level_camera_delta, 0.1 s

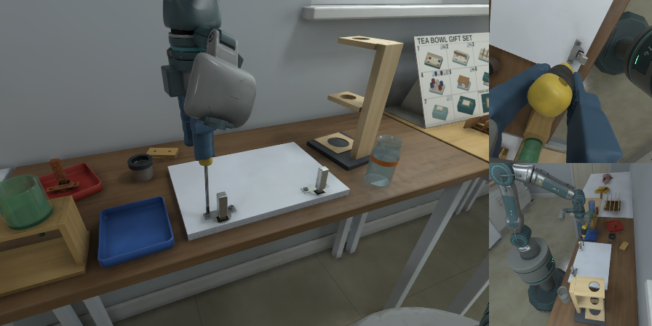R -66 217 383, 0 100 -1, 49 0 -87, 30. Base. Camera 378, 0 53 85, 100 -1 0

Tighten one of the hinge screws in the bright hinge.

R498500499501443499491 B500500500
